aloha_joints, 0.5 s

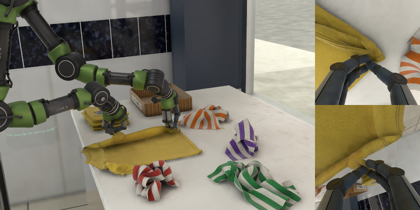R joints -16 -22 117 10 -53 -133, 377 -30 86, 0 64 -77, -94 26 22, 0, tips 0 -8 145, 12 5 147, -12 5 147. L joints -27 26 60 -43 -65 -103, 642 16 44, 13 0 -99, 80 59 10, 0, tips 0 5 145, 12 -5 146, -12 -4 147. Torso joints 721. Base. Camera 137 -1485 644, 27 91 -30, 95 -30 -5
[-0.478, 0.449, 1.046, -0.753, -1.135, -1.805, 0.00, 0.000, 0.005, 0.145, 0.012, -0.005, 0.146, -0.012, -0.004, 0.147, -0.284, -0.386, 2.042, 0.175, -0.921, -2.324, 0.00, 0.000, -0.008, 0.145, 0.012, 0.005, 0.147, -0.012, 0.005, 0.147, 0.721, 0.000, 0.000, 0.000]

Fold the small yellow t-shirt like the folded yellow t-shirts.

[-0.495, 0.464, 0.992, -0.773, -1.105, -1.765, 0.00, 0.000, -0.018, 0.131, 0.012, 0.014, 0.136, -0.012, 0.017, 0.136, -0.176, -0.396, 1.953, 0.285, -0.846, -2.489, 0.00, 0.000, 0.017, 0.131, 0.012, -0.015, 0.136, -0.012, -0.014, 0.136, 0.721, 0.000, 0.000, 0.000]
